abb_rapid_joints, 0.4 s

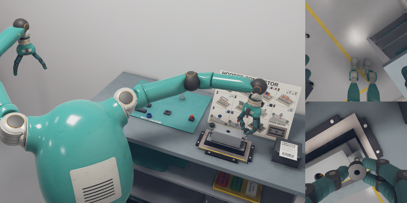R joints 144 118 52 50 82 98 -158, -204 -741 143, 0 2 -100, -97 -24 -1, 17, tips 0 -18 145, 12 16 147, -12 16 146. L joints 129 45 -75 64 -72 108 -40, 552 98 273, 0 0 -100, 0 -100 0, 126, tips 0 75 145, 12 -74 147, -12 -74 147. Torso joints 435. Base. Camera -999 208 1031, 73 -40 -55, -46 -89 4
T_ROB_R: MoveAbsJ [144.4,117.7,52.1,50.3,82.4,98.3,-157.9], vmax, fine, tool0;
T_ROB_R: g_MoveTo 16.8;
T_ROB_R: Set_thumb [0.0,-17.9,145.3];
T_ROB_R: Set_index [11.5,16.4,146.7];
T_ROB_R: Set_middle [-11.5,15.7,146.0];
T_ROB_L: MoveAbsJ [129.0,45.2,-74.8,63.8,-71.5,107.8,-39.6], vmax, fine, tool0;
T_ROB_L: g_MoveTo 126.1;
T_ROB_L: Set_thumb [0.0,75.1,145.4];
T_ROB_L: Set_index [11.5,-74.1,146.5];
T_ROB_L: Set_middle [-11.5,-74.1,146.5];
Set_torso [434.9];
Set_base [0.0,0.0,0.0];

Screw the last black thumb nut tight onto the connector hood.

T_ROB_R: MoveAbsJ [144.2,118.3,52.1,48.9,83.0,98.2,-156.9], vmax, fine, tool0;
T_ROB_R: g_MoveTo 1.3;
T_ROB_R: Set_thumb [0.0,-1.4,139.0];
T_ROB_R: Set_index [11.5,2.4,141.6];
T_ROB_R: Set_middle [-11.5,4.6,142.0];
